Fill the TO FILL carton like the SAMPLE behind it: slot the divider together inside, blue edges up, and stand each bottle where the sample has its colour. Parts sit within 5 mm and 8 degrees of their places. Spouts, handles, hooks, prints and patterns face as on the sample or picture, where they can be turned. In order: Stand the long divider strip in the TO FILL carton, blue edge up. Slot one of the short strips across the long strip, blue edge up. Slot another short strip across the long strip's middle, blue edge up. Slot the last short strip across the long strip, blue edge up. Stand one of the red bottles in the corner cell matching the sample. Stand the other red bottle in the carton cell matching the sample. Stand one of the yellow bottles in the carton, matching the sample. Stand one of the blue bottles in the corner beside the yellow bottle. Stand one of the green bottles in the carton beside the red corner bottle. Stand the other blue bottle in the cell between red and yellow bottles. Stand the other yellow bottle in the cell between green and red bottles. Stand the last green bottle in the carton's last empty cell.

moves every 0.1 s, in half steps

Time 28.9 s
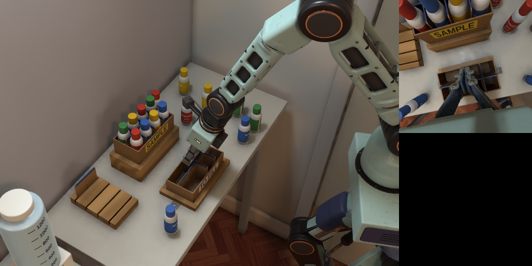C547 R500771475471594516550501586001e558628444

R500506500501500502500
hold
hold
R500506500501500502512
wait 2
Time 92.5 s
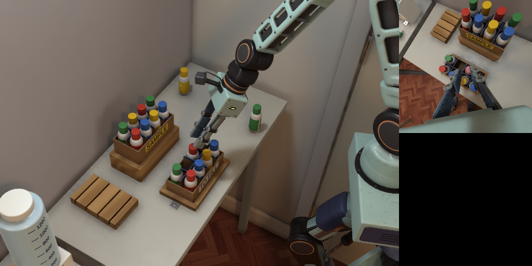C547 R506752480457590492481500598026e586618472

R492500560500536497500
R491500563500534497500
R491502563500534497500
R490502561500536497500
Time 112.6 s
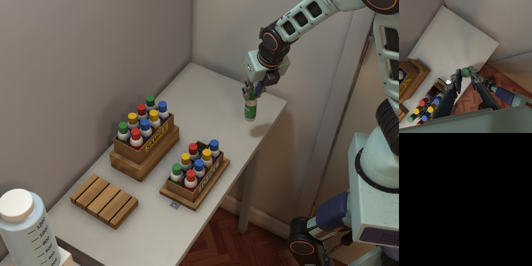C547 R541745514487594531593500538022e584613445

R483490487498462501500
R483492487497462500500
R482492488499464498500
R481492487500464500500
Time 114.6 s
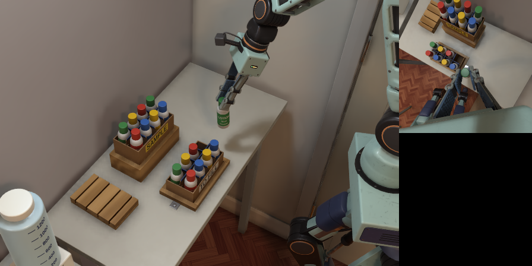C547 R521739499466594491475500597022e591613461

R481494487500464503500
R481494487498462504500
R481494487498462504500
R481494487500464503500
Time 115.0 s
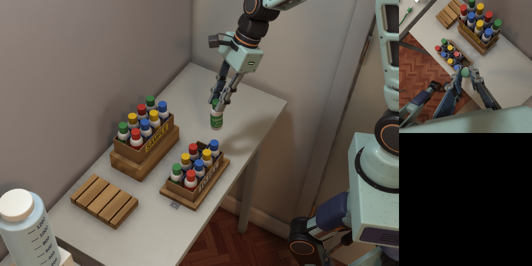C547 R517737496468593481449500586022e588615464

R481496487500464503500
R481496487497464502500
R481494487497464502500
R481494487497462502500
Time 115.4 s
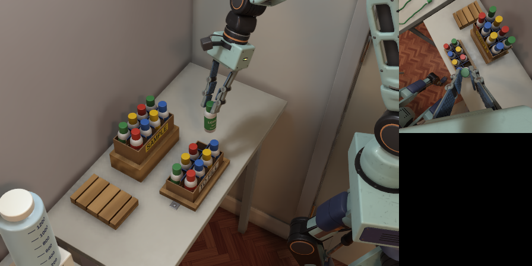C547 R512736493473592471427500568022e584617468

R479494485497462502500
R481496487497464502500
R482496488498468504500
R486496491500474503500
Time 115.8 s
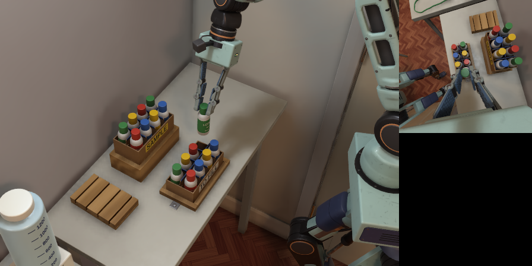C547 R508735490481591463411500546022e579621472

R493498493498486501500
R498498497
R500498503500500500500
hold
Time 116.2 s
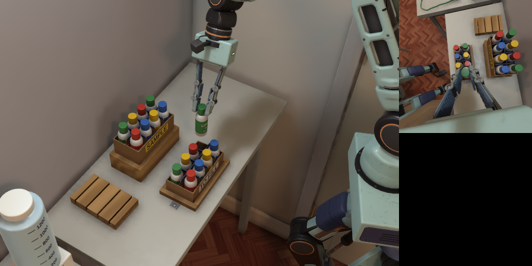C547 R507735489483590461408500540022e578622473

R500504500
R500524500
R500544500
R498556501
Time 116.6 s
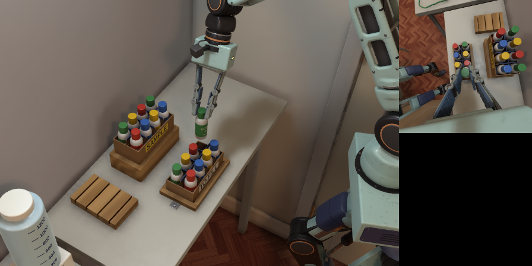C547 R507740489483590461408500540022e576624475

R498558501
R500564500
R502566499
R502564499502498499500
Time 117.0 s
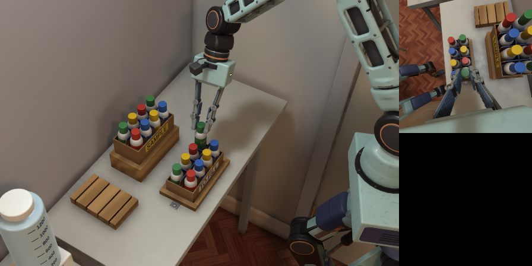C547 R507754489483590461408500540022e571629480

R500556500
R500542500500500500500
R501526502
R501512502
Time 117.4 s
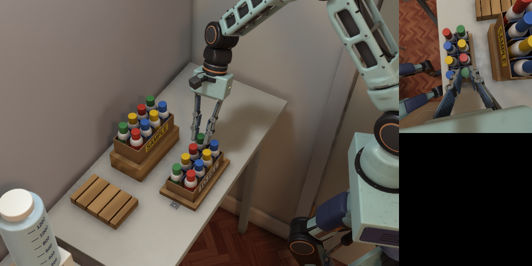C547 R507764489484591461408500539022e567634484

hold
R500500500
hold
R500502500500500500510
R500502500500500500505
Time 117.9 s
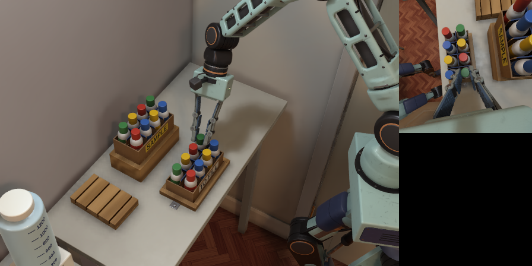C547 R507764489483591461408500539023e567634484

hold
hold
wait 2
R500476500
R500450500500502500500
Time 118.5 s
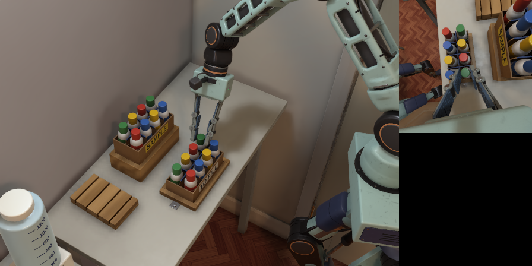C547 R507762489483591461408500539027e568633484

R506426498500508500500
R513410493500514500500
R520402490500524500500
R523408488500530500500
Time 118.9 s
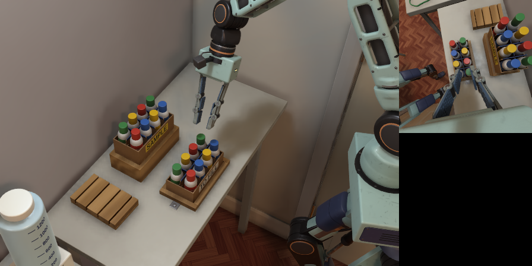C547 R509744488479591464413499550027e578622474

R520426490499526498500
R515450494499518498500
R508476497
hold
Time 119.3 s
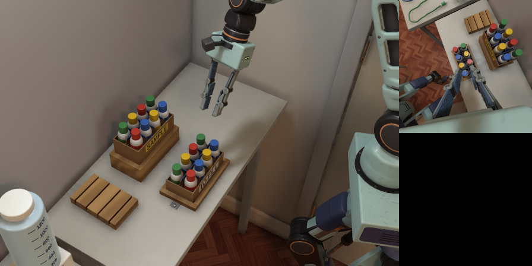C547 R513732487474591467421500562027e587616466

hold
hold
hold
hold
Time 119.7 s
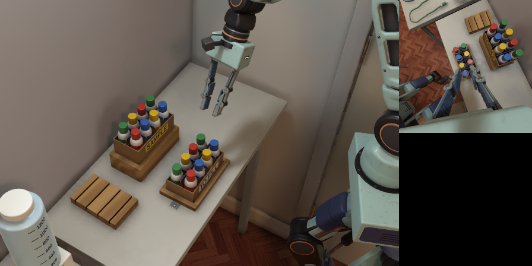C547 R513732487474591467421500561027e587616467

hold
hold
hold
hold
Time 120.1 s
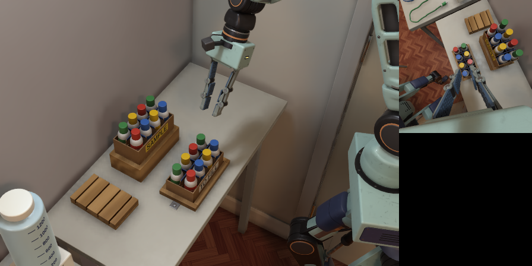C547 R513732487474591467421500561027e587616467

hold
hold
hold
hold
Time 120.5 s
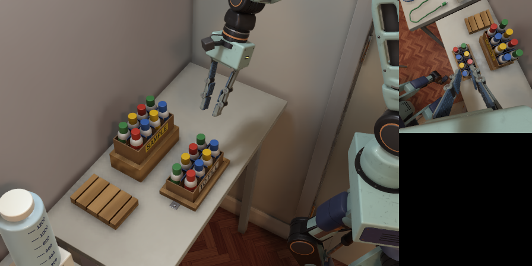C547 R513732487474591467421500561027e587616467

done
